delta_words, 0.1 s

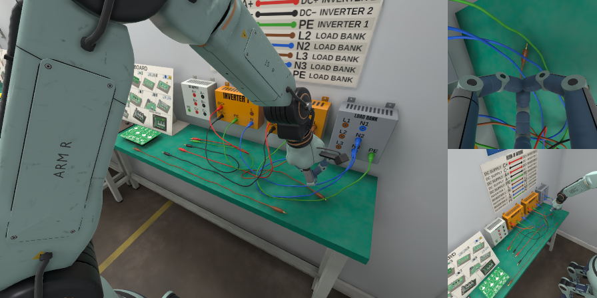R 223 413 432, 42 90 13, -88 44 -18, 0, tips 0 -7 133, 7 3 133, -6 4 133. Camera 519, -4 58 81, 100 6 0

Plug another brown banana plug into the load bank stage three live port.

R down 11 away 7 tipnear 2 ccw 6 tipright 2t500503498i496497496m503499497
